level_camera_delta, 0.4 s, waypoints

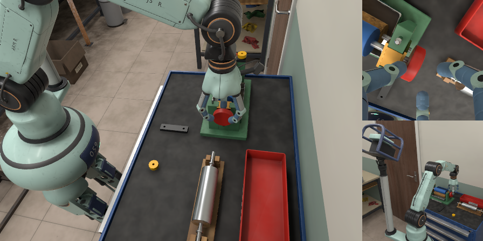R 50 482 454, 0 100 0, -23 0 -97, 45, tips 0 -32 147, 25 15 146, -26 15 147. Base. Camera 1572, -9 74 67, 99 12 0

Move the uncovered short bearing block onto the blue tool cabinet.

R511490545500500500499t500502500i500500500m500500500 B500500500
